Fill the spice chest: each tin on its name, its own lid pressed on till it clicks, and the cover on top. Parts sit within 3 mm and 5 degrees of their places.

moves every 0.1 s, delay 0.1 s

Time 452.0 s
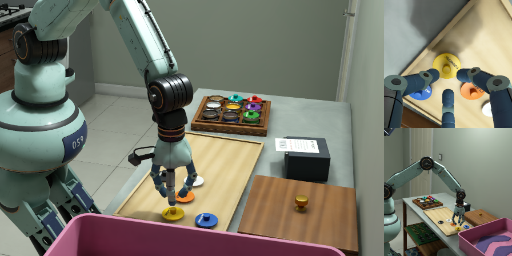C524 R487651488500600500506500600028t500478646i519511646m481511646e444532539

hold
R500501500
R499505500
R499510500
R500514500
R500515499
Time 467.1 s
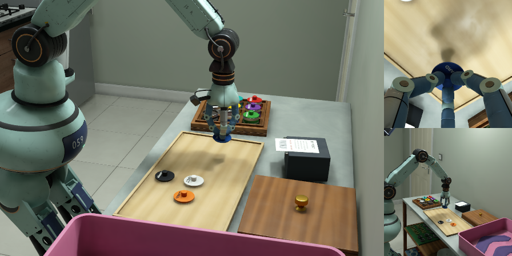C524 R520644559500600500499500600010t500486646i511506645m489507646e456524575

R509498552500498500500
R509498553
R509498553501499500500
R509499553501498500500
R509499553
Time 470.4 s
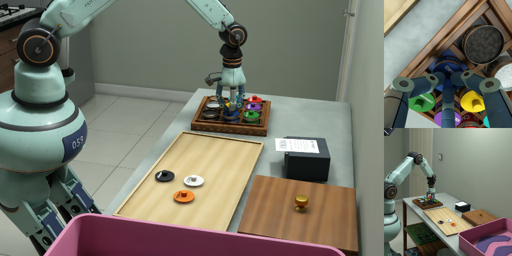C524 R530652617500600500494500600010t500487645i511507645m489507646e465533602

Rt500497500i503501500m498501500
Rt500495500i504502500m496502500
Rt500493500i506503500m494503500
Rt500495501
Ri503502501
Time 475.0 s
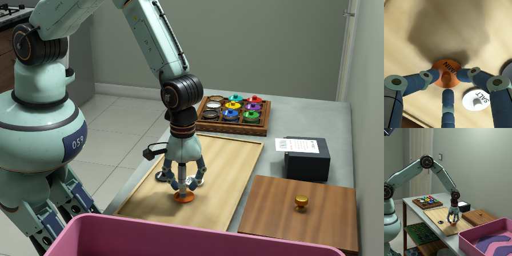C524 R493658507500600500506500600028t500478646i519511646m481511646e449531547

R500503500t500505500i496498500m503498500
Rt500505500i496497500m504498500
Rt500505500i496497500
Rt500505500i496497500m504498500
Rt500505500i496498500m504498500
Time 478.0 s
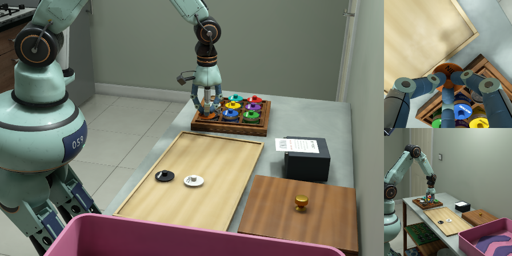C524 R510644599500600500498500600010t500488646i511506646m488507646e451517591

R510498554501499499500
R509499554501499499500
R509499554501498500500
R509499553
R510499552500499500500
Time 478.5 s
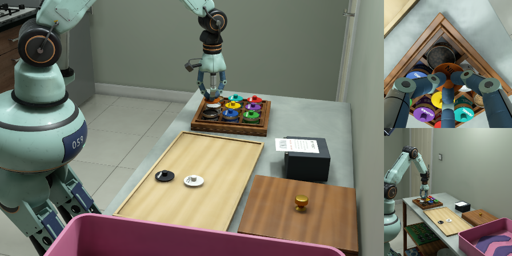C524 R516643628500600500496500600010t500488646i511506646m488507646e455521604

R509499550
R508500544501499500500
R507502536
R504504526
R503505516
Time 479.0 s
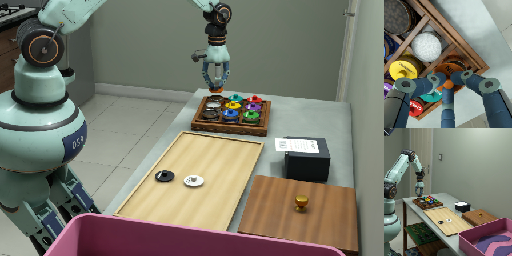C524 R520643651500600499494501600010t500488646i511506646m488507646e458529617

R501503508
hold
hold
hold
hold
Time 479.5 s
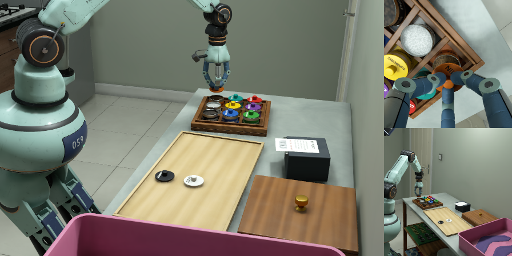C524 R521644654500600500494500600010t500488646i511506646m488507646e459531619

R500505498
R500510497
R500512498
R500512500
R500510500
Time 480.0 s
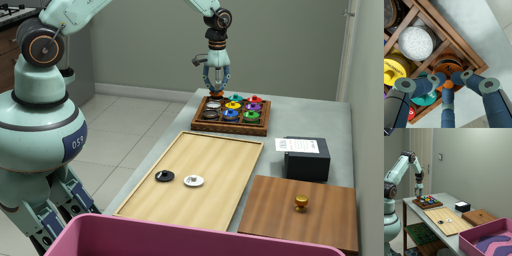C524 R521648653500600500494500600010t500488646i511506646m488507646e460532619

R500507500
R500507500t500510495i485491490
R500507500
R500507500
R500509500
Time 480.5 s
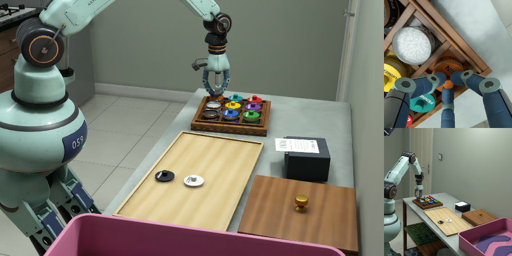C524 R521652653500600500494500600009t500488646i511506646m488507646e462534620

hold
R500508500t500511494i485492491
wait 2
R500503500t500506497i492496496m508496496
R500500500t500500501i500500501m500500501
R500499500t500498500i502501500m498501500
R500498500t500496500i503502500m497502500
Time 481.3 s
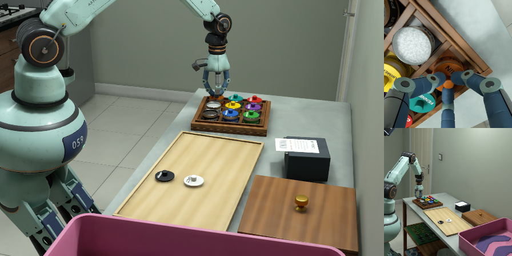C524 R521652653500600500494500600012t500487646i512507646m487508646e462534620

R500495499t500493500i505503500m495503500
R499490496t500493500i506503500m494503500
R498486487t500495501m497502501
R496486477i502501501
R494490465i501501501
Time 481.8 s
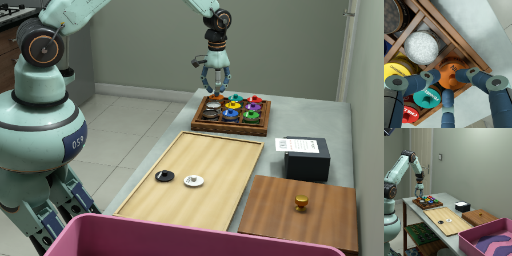C524 R520647649500600500494500600027t500479646i518510646m481511646e460531618

R493495455500501500500t500499500
R492499449
R492501448499502500500
R492502448499502500500
R492502448
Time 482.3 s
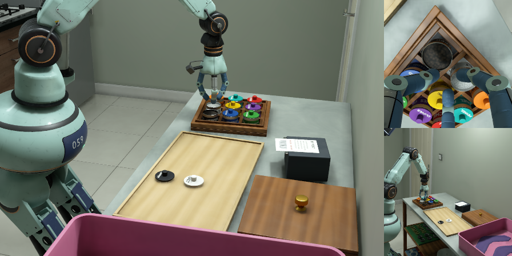C524 R516645624501600500497500600028t500478647i519511647m481511647e456523605

R492501448499502500500
R492501448
R492501448500502501500
R492502447500502501500
R492501447499502500500
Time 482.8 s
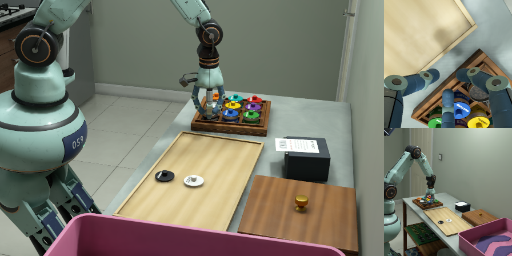C524 R511646596500600501500499600028t500478647i519511647m481511647e453519592

R491501448
R491502448499502500500
R492502448
R492501448499502500500
R491501447
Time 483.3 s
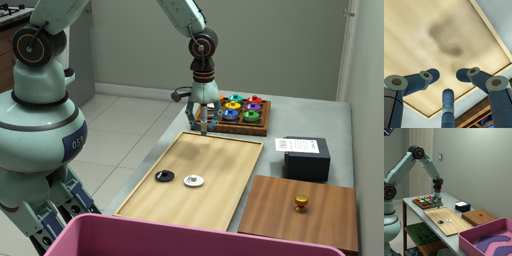C524 R506647568500600501503499600028t500478647i519511647m481511647e451518579

R491501448499502500500
R492502448
R492502448499501501500
R492502449499501501500
R493503455499501500500
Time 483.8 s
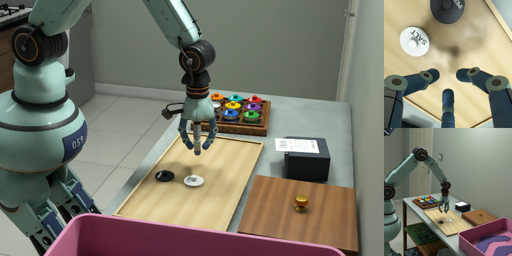C524 R501648540500600500505500600028t500478647i519511647m481511647e449520567

R494505464
R496507475
R498509484
R499506493
hold
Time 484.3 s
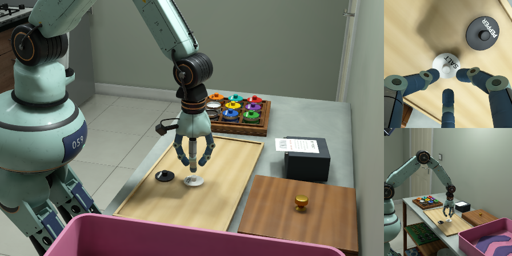C524 R499651525500600500506500600028t500478647i519511647m481511647e450524558

R500500500
hold
hold
R500505500
R500510501
R500514501
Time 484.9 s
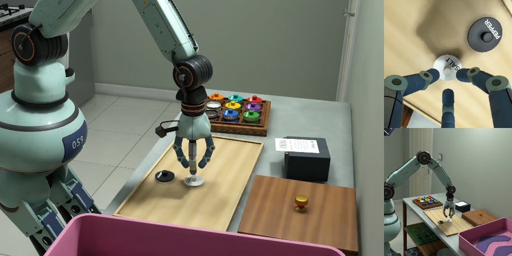C524 R499653525500600500506500600028t500478647i519511647m481511647e450525557

R500515500
R500513500
R500509500t500505500i495497500m505497500
R500505500
R500503500t500505500i495497500m505497500
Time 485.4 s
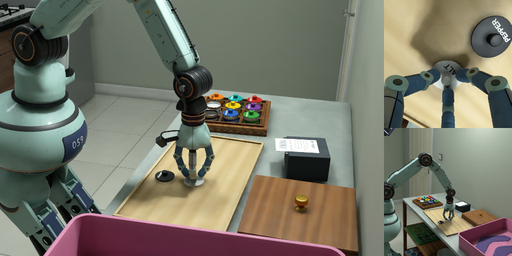C524 R499659525500600500506500600023t500480647i517510647m483510647e453528556

R500502500t500505500i495497500m505497500
Rt500505500i495497500m505497500
Rt500501500i495497500m505497500
Rt500503498i496498497m505497497
Rt500508495i490495493m511493493
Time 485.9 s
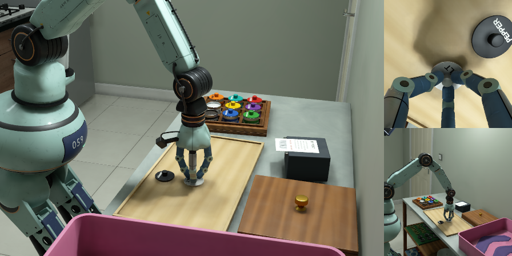C524 R499659525500600500506500600013t500484647i512507648m488507648e453529556

Rt500514493i485492490m516491489
Rm515491490
Ri486492491
R500497500m514490490
R500493500
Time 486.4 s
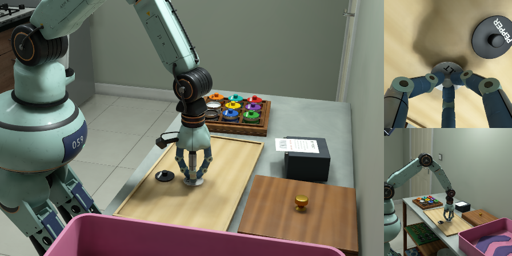C524 R499660525500600500506500600010t500486646i511506646m490507646e453529556

R500486502m514490491
R501478506
R503474516
R504475529
R506480540501499500500
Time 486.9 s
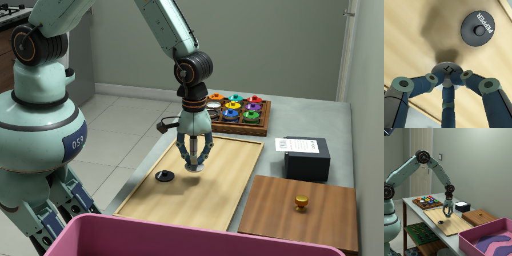C524 R500650530500600500506500600010t500486646i511506646m490507646e450523559

R508489549501498500500
R508496553500498500500
R508498553500498500500
R508498553501498500500
R509498553501498500500m513489491
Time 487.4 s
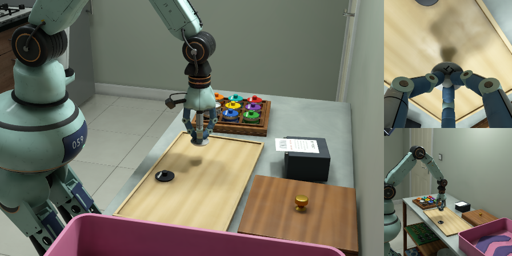C524 R504645556500600499503501600010t500486646i511506646m490507646e448517573

R509498553
R508499553501498500500
R508499553501498500500
R508498554501498500500
R508498554501498500500
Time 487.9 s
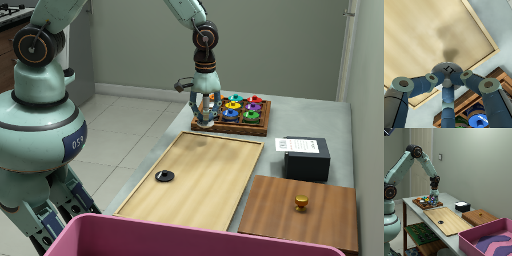C524 R509644585500600499499501600010t500486646i511506646m490506646e450516585

R508498553501498500500
R508498553501498500500
R508498553501498500500
R508499553
R509499553501498500500
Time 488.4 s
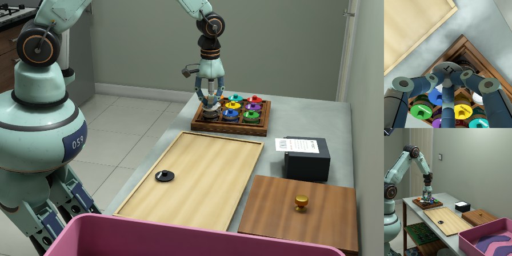C524 R513643614500600499496501600010t500486646i511506646m490506646e453519598

R507499548
R506500539
R504502530
R503504521
R502504511
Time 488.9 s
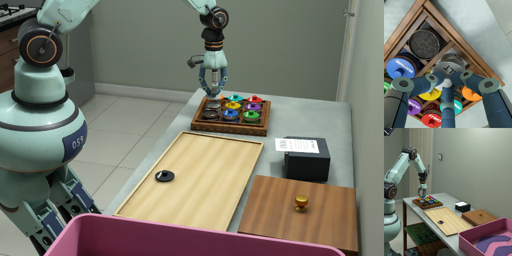C524 R517643635500600500494500600010t500486646i511506646m490506646e456523609

R501502504i487491492m513488491
R500501501
hold
hold
R500505499
R500509499
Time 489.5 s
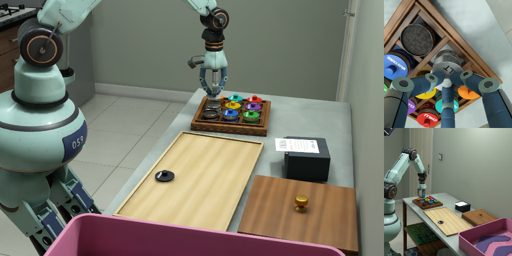C524 R517644637500600500494500600010t500486646i511506646m489506646e457525610

R500512500
R501512500
R500510500
R500508500
R500507500
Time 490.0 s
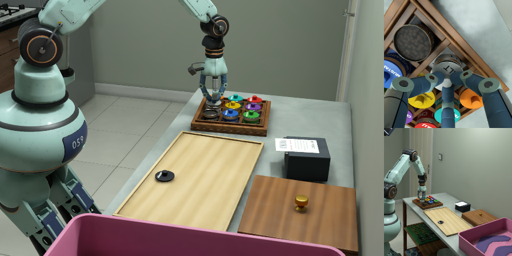C524 R517650637500600500494500600010t500486646i511506646m489506646e459528611

R500507500
R500507500
R500509500
hold
Ri485492491m515491490
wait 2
R500504501t500506497i492495496m508495496
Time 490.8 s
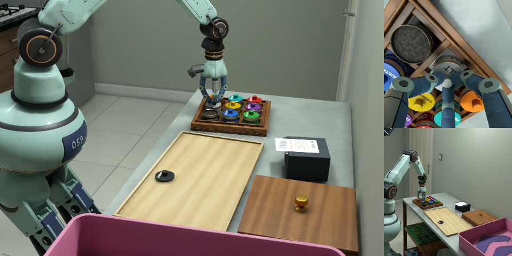C524 R517652637500600500494500600010t500486646i511506646m490507646e460529611

R500500501t500499500i500499500m500499500
R500499500t500498500i502501500m498501500
R500498500t500496500i504502500m496502500
R499494498t500494500i507504500m493504500
R498489496t500494500i506504500m493504500
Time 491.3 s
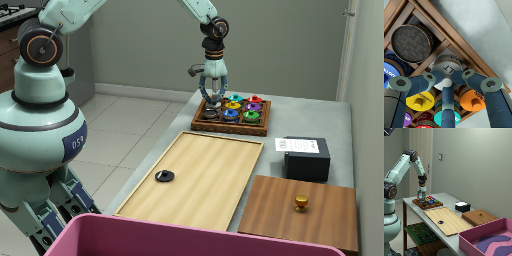C524 R517651637500600500494500600017t500482646i514507646m487508646e460528611

R495487487t500497500m495502500
R492487476
R488491464500501500500i501501501
R485496455
R483499450499502500500t500500501
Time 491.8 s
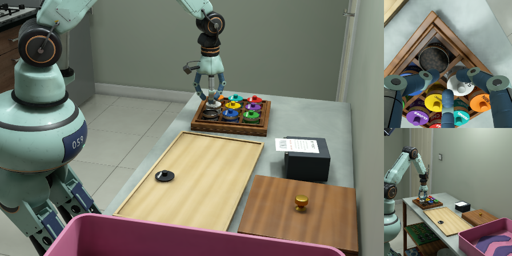C524 R513645625500600500495500600028t500478646i519511646m481511646e455522605

R483501448
R482502448500502501500
R482502448500502501500
R482502448499502500500
R482502447499502500500
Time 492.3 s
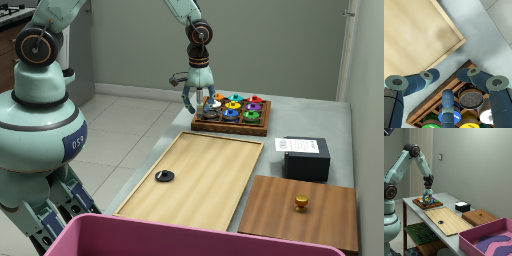C524 R503646597500600501499499600028t500478647i519511647m481511646e449515592

R483501448499502500500
R482502447499502501500
R482502448499502501500
R482502448499502500500
R482501448499502500500
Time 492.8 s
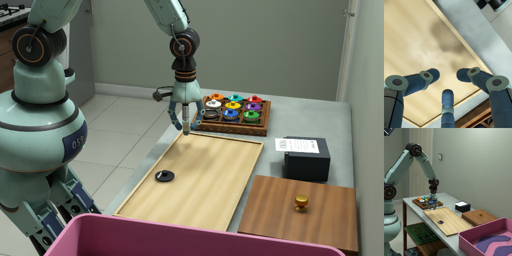C524 R493647569500600501502499600028t500478647i519511647m481511646e445513580

R482501448499502500500
R482502447499502500500
R483503449499502501500
R485504455499502501500
R487505463
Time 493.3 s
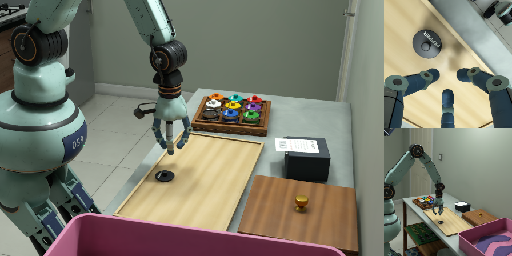C524 R483648541500600501506499600028t500478647i519511647m481511646e441513568

R491507474
R494509485
R498506493
hold
R500500500
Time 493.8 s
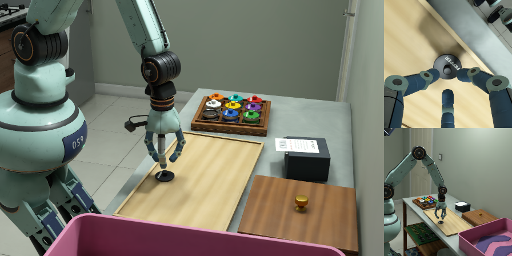C524 R479651531500600500507500600028t500478647i519511647m481511646e441516561

hold
R500501500
R500505501
R500510501
R500514501
R500515500
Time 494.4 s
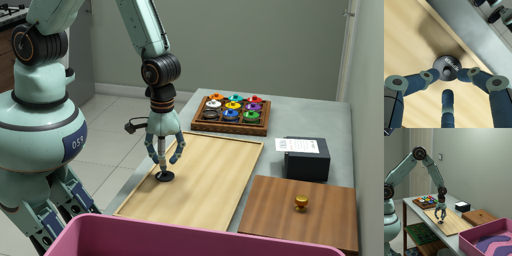C524 R479653531500600500507500600028t500478647i519511647m481511646e442517560

R500513500
R500509500t500506500i495497500m503498501
R500506500
R500503500t500506499i495497499m504498500
R500501500t500506500i495497500m505497500
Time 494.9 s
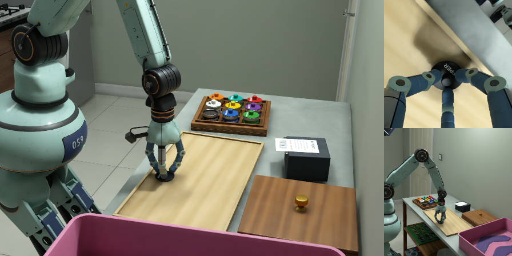C524 R479659532500600500507500600022t500482647i516510647m482510647e446521558

Rt500501500i495497500m505497500
Rm505498500
Ri496497500m506497500
Rt500507497i494496496m507497496
Rt500512495i488493492m512494492
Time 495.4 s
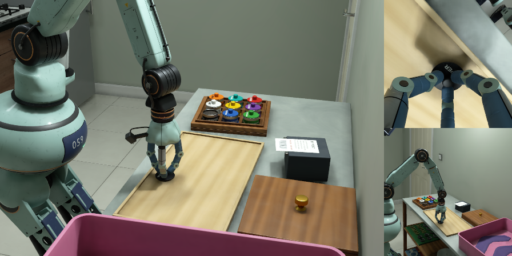C524 R479659532500600500507500600013t500484647i512506648m487507648e446521558

Rt500515493i483491489m517491489
R500496500
R500489501
R501481504
R504475510
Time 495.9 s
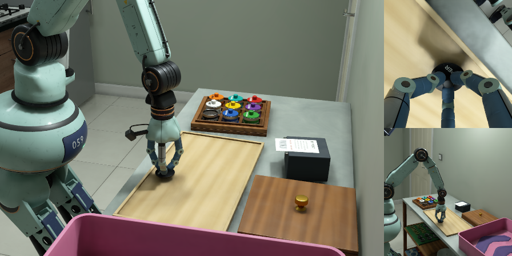C524 R479656532500600500507500600010t500487646i511506646m488507646e445519559

R509473523500499500500
R513476536500498500500
R517485545500498500500
R519493551501498500500
R520497552501498500500
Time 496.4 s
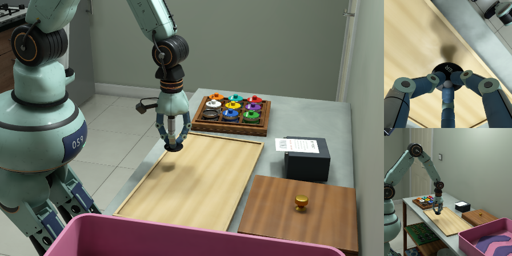C524 R486645549500600499504501600010t500487646i511506646m488507646e440512570

R520498553501498500500
R520498553501497500500
R520498553501497500500
R520498554501498500500
R519498553501498500500
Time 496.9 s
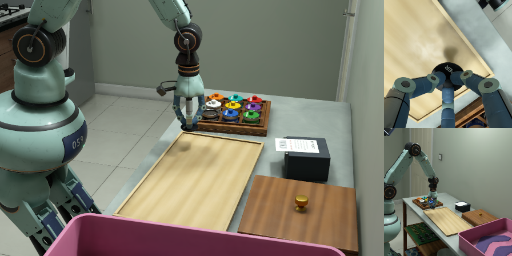C524 R497644577500600499500501600010t500487646i511506646m488507646e444512582

R520498553501498499500
R520498553501497499500
R520498553501497500500i483492490m516491490
R519499551
R516500544501499500500
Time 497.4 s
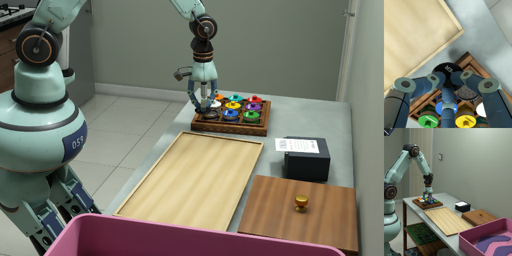C524 R508643606500600499495501600010t500488646i511507646m488507646e449515594

R513501536
R509503525m515491491
R506504516
R503503507
R501501502
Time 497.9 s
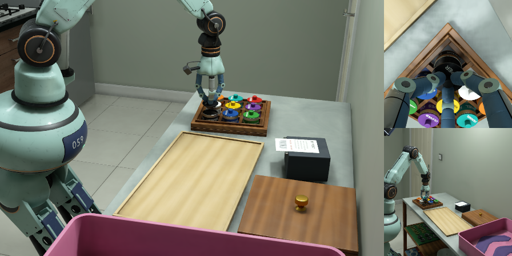C524 R514644620500600499494501600010t500488646i511507646m488507646e454520602

hold
hold
R500505499
R500510498
R500512498
R500512499
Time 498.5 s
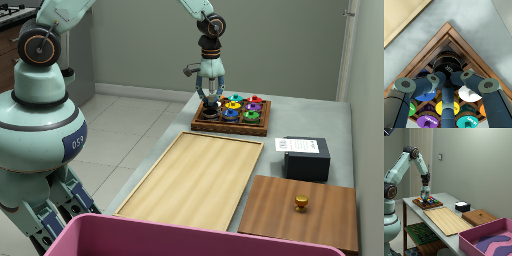C524 R514646620500600500495500600010t500488646i511507646m488507646e455521602

R500510500
R500508500t500513493m516492491
R500507500
R500507500
R500507500i484492491
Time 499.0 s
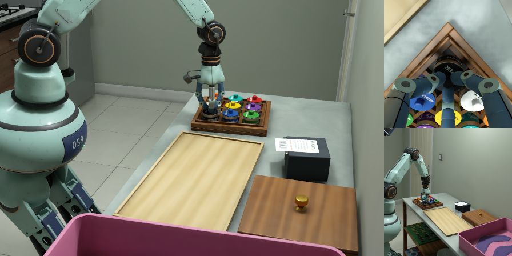C524 R514651620500600500494500600010t500488646i511507646m488507646e458524603

R500509500
R500509500
Rt500512494i484491490m516491490
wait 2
R499504500
R499499500t500509495i488493493m512493493
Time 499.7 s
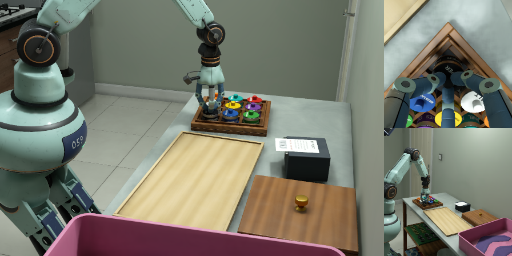C524 R514652620500600500495500600009t500488646i511507646m488507646e458524603

Rt500503499i496497498m504497498
R499499500t500499500i501500500m499500500
Rt500497500i503502500m498502500
Rt500495500i504502500m496502500
Rt500492500i507504500m494503500
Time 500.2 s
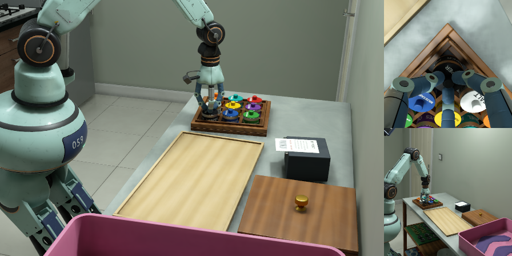C524 R513651620500600500495500600015t500485646i513508646m486509646e458524603

Ri505503500m495502500
hold
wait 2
R500499500
R500494499
R500488498
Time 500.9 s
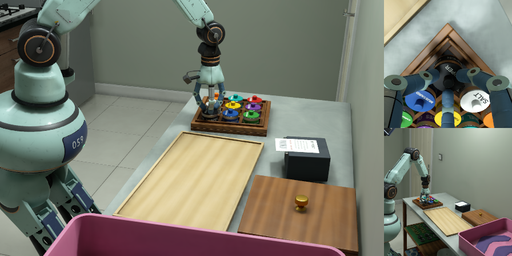C524 R513651620500600500495500600028t500478646i519511646m481511646e458524603

R501481494
R504475488t500493500i506503500m494503500
R508475474500503499500t500492500i507504500m493504500
R512480461500506498500
R515490453500510496500
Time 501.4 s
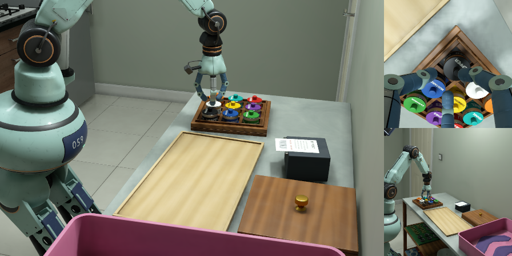C524 R515641614501600500496500600037t500473646i522513646m477513646e453519599

R516497450500514495500
R516500448500515494500
R516500447499515494500
R516500447499515494500
R516500448500514495500
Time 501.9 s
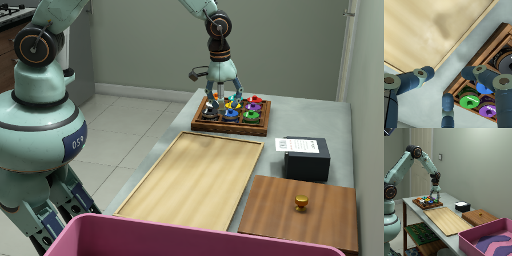C524 R523638587510600499520499598044t500470646i525515646m474515646e452518587

R516500448500514495500
R516500448499515494500
R516500449499515494500
R516500449499515494500
R516500448500515494500
